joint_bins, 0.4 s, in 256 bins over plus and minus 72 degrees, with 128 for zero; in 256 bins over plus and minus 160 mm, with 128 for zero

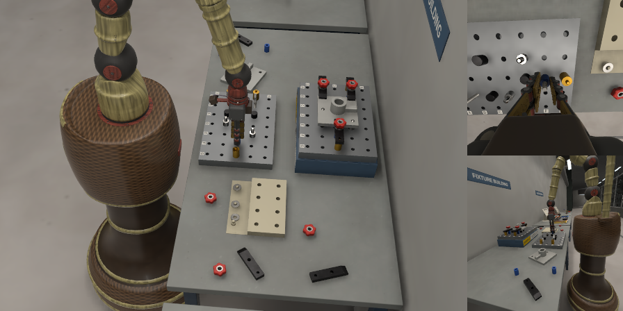R joints -3 6 42 116 1 16 2, 402 21 73, -1 0 -100, 0 -100 0, 20. Torso joints 269. Base. Camera 494 -1280 1427, -5 67 -74, 100 8 0

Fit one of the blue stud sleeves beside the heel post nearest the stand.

128 130 129 127 128 126 128 22 128 128 128 128
